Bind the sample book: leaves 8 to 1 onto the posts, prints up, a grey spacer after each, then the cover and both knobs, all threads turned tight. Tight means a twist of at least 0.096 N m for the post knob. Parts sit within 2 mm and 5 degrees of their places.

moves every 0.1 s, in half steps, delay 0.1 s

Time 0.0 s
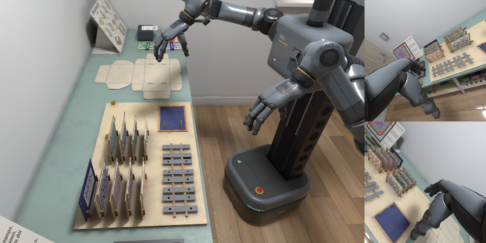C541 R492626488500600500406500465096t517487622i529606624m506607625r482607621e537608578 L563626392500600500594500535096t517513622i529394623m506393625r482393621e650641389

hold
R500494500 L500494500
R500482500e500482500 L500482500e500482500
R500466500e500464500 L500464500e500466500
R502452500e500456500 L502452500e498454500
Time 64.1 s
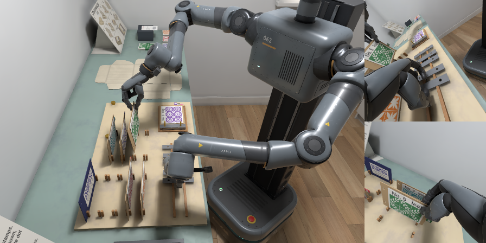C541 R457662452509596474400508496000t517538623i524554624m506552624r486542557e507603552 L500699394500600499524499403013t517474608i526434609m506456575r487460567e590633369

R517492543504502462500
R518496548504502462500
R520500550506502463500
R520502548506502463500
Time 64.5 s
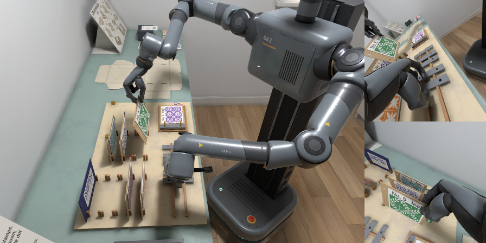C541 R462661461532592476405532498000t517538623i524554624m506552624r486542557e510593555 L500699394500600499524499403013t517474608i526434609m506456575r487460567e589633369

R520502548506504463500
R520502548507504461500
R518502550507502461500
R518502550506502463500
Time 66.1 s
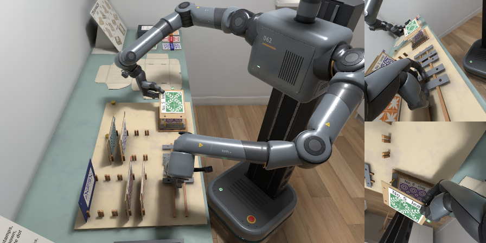C541 R480680498597513479490598515000t517538623i524554624m506552624r486542557e505611549 L500699394499600499524499403013t517474608i526434609m506456575r487460567e590633369

R502508498501500494500
hold
hold
hold
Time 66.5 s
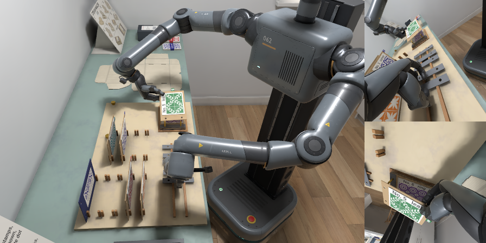C541 R481681498597509479494599516000t517538623i524554624m506552624r486542557e505613548 L500699394500600499524499403013t517474608i526434609m506456575r487460567e590633369

hold
R502504502497502506500 L500502502
R502510502494504509500 L501504504
R504512503495504507500 L501512504
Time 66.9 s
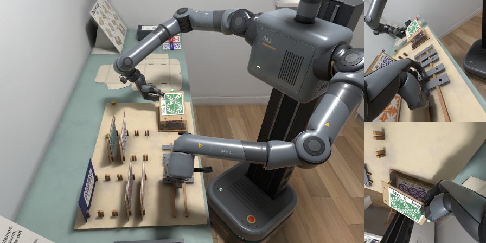C541 R481683498597512477491599514000t517538623i524554624m506552624r486542557e506612549 L500700394500600499524499403013t517474608i526434609m506456575r487460567e590633369

R502514502 L500520502
R500514500 L500518500
R500512500 L500512498t500497500i500503500
R500512500 L501506496t500495500i499505500
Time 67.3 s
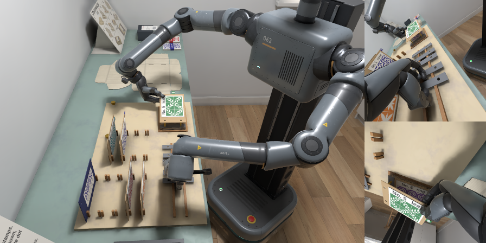C541 R481686498596513476490599513000t517538623i524554624m506552624r486542557e506613549 L500703394500600499524499403011t517473608i526435609m506456575r487460567e589634370

R502516500 L503504496
R502522500 Li499505500
R500526500 L501504496t500502500i500501500
R498518500 L501504496t501500499i500502499m500500499r500500498
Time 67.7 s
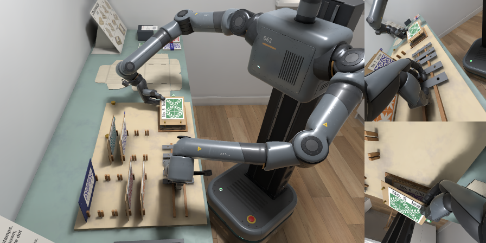C541 R481690499596513476490599513000t517538623i524554624m506552624r486542557e506616548 L500703394499600499524499403007t517471608i525438609m506456575r487460567e589634370

R500508500 Lt501498498i500503498m500500497r500500497
Lt501497499i500504499r500500497
Lm500500497r500500497
Lt500496499m500500497r500500497
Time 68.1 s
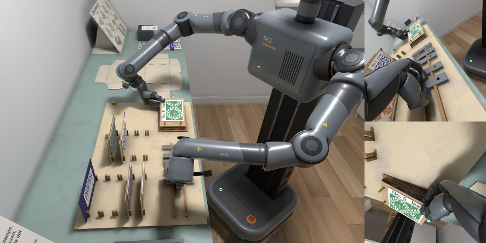C541 R481691499596513476490599513000t517538623i524554624m506552624r486542557e506616548 L500703394499600499524499403007t517471607i525439609m506456571r487460563e589634370

Li499505498m500500497r500500497
Rt503519493i499489496m500490495 Lt500495499m500500497r500500497
Rt501506498i500496499m500496499 L502502498
R500498500t500499500i500501500m500501500 L502498498m500500497r500499497
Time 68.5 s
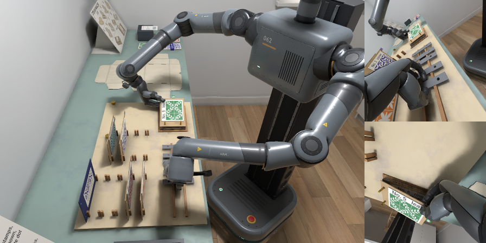C541 R481691499596513476490599513000t517538623i524554624m506553625r486542557e506616548 L500703393499600499524499403007t517471608i525439609m506456568r487460560e589634370

R500496500 L500490498
R499494504t500499499i500502499m500502499 L500480500m500500497r500499498
R499496518t500498500i500502500m500502500 L500468500e506484487
R498496534t500495500i500505500m500507500r500499502 L500462500
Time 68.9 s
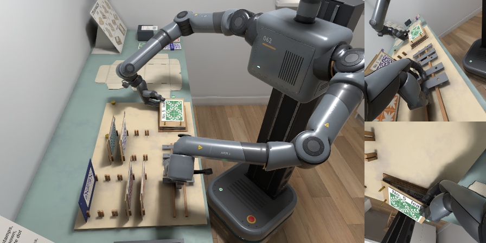C541 R481690501596513476490599513005t517535623i524557624m506556625r486542557e506615549 L500698393499600499524499403007t517471608i525439609m506456564r487459557e590633369

R498492548500500502500i500505501m500507500r500499505 L499458504t501495498m500499499r500499499
R497482554499500506500t500498501r500498506 L500460512
R497450542497500516500r500499506 L497466532
R499416516498498526500r500499505 L495474556
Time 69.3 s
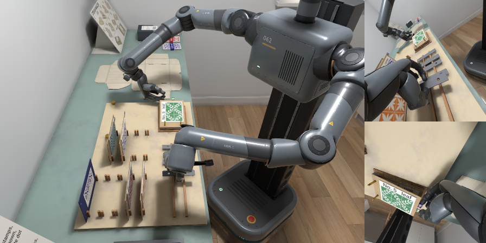C541 R480683511595521476481597512014t517532624i525562625m506562625r487540564e509607555 L500690398499600499524499403008t517471608i525439609m506455564r486458556e590630367

R499402482497496530500 L494484576
R498404453497498530500r500500502 L492494584
R493412432497498528500 L491500582
R491418421496498524500 L491500580e481504519
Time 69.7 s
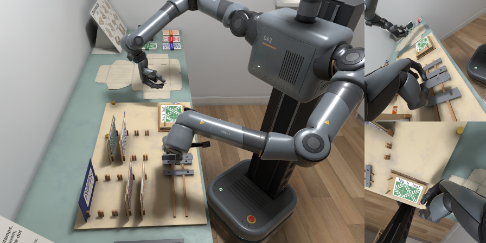C541 R479665502589540478461592510013t517532624i525562625m506562625r487540566e514587559 L498689414500600499524499403008t517471608i525439609m506455564r486458556e587632370

R489420419496498524500 L492500576e481502519
R489422417496498524500 L494500576e480504523
R491430409496498526500 L493500582502500500500
R492444403495498528500 L491500590
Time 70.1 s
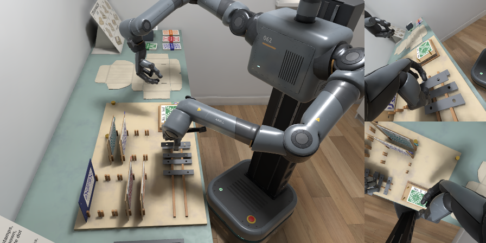C541 R476649483580556478444583507013t517532624i525562625m506562625r487540567e513584557 L497689432499600499524500403008t517471608i525439609m506455564r486458556e582633376

R489468397497498530500 L488502595500500498500
R487486393497498532500 L490502600
R488496391494498534500 L490500600
R488498389494498534500e457550444 L491500594
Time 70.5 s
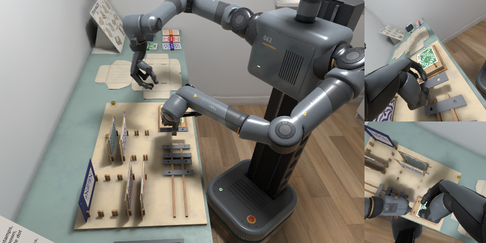C541 R473645460565573478426567503013t517532624i525562625m506562625r487540567e505595550 L495689453501600499523499403008t517471608i525439609m506455564r486458556e575634386

R490498387494498534500 L493504578
R490498387494498534500 L494506558
R490500389496498534500 L497506532
R490500389496498534500 L498508512
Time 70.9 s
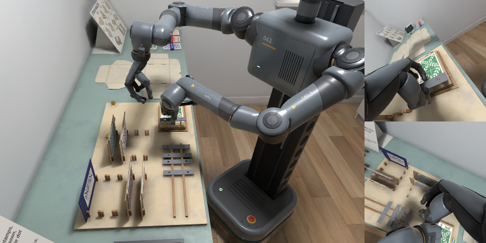C541 R469645435546586477412547500013t517532624i525562625m506562625r487540567e496605534 L494690467500600499523499403008t517471608i525439609m506455564r486458556e571634394

R490500387494498534500
R490502387494498536500 L500502500
R490502389496498536500
R490504391496498534500
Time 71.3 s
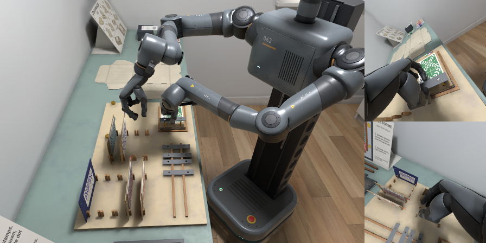C541 R466644410523594475403523497013t517532624i525562625m506562625r487540567e491610513 L493691467500600500523500403008t517471608i525439609m506455564r486458556e571634395

R488504399496498534500e500506417
R490504411494498534500e504504428
R495504446496498524500e504502454
R499506482498498512500
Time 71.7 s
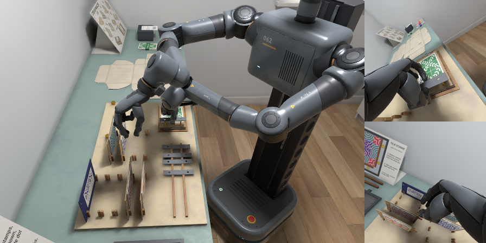C541 R464644391502596473400501494013t517532624i525562625m506562625r487540567e491611497 L493691467500600500523500403008t517471608i525439609m506455564r486458556e571634395

R498504500
hold
hold
hold
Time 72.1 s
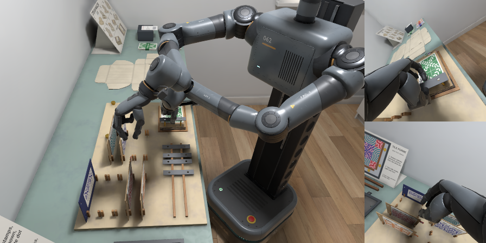C541 R463645391501596472400499494013t517532624i525562625m506562625r487540567e491611497 L493691467500600500523500403008t517471608i525439609m506455564r486458556e571634395

hold
hold
L502500500502500502500
L502502498
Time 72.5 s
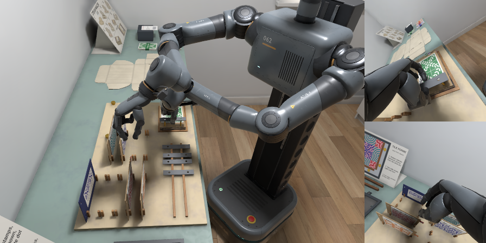C541 R463645391501596472400499494013t517532624i525562625m506562625r487540567e491611497 L493691467499600500523500403008t517471608i525439609m506455564r486458556e571634395

L500504498502502502500
L500506500
L500508500500500502500
L500508500
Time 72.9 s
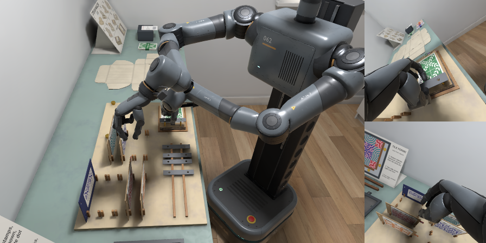C541 R463645391501596473400499494013t517532624i525562625m506562625r487540567e491611497 L493692467498600501523501403008t517471608i525439609m506455564r486458556e572635395

L500510500
L500512500
L500518500
L502522500
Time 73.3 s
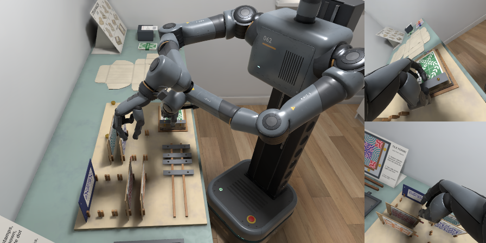C541 R463645391501596473400499494013t517532624i525562625m506562625r487540567e491611497 L493696467498600501523501403008t517471608i525439609m506455564r486458556e572636395

L502520500
L500516500
hold
hold
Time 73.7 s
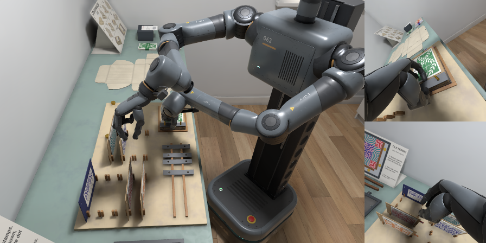C541 R463645391501596473400499494013t517532624i525562625m506562625r487540567e491611497 L493698467498600501523501403008t517471608i525439609m506455564r486458556e573637397

hold
Lt501497499i500502499
Lt501500500i500501500
Lt500501500i500499500
Lt500502500i500498500
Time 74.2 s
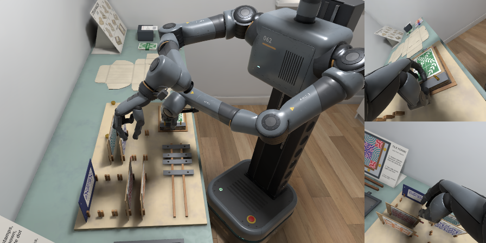C541 R463645391501596473400499494013t517532624i525562625m506562625r487540567e491611497 L493698467497600501523501403008t517471608i525439609m506455564r486458556e573637396

Lt499503500i500497500
Lt500503500i501495500m500501505r500501504
Lt500501500m500500506r500502506
Lm500500506r500502507
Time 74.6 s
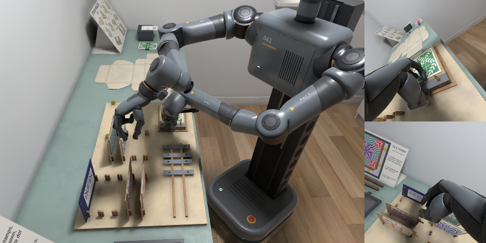C541 R463645391501596473400499494013t517532624i525562625m506562625r487540567e491611497 L493698467497600501523501403013t517474608i526434609m506456568r487459560e573637396

Lm500500506r500501506
hold
Lm500501504r500500502
L500496500r500500501
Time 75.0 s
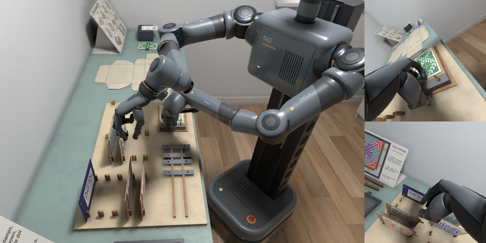C541 R463645391501596473400499494013t517532624i525562625m506562625r487540567e491611497 L493698467498600501523501403013t517474608i526433609m506456574r487460566e573637396

L500482500e495488491
L500462500
L502456488
L505464470
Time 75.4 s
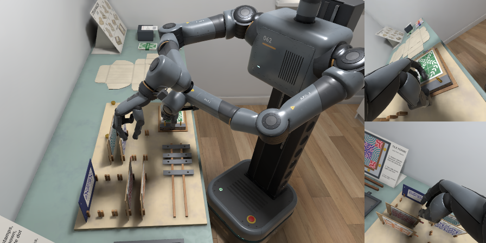C541 R463645391501596473400499494013t517532624i525562625m506562625r487540567e491611497 L493693467497600501523501403013t517474608i526433609m506457575r487460566e572635393

L507476442
L509490410
L512498392
L512500389500500498500
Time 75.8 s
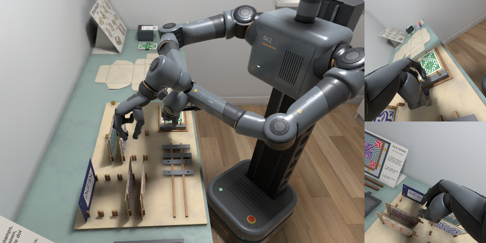C541 R463645391501596472400499494013t517532624i525562625m506562625r487540567e491611497 L495689451497600501523501403013t517474608i526433609m506457575r487460566e578634382

L512500389
L514500389498500498500
R508510501 L514498389e530484456
R522524502500502498500 L512498389
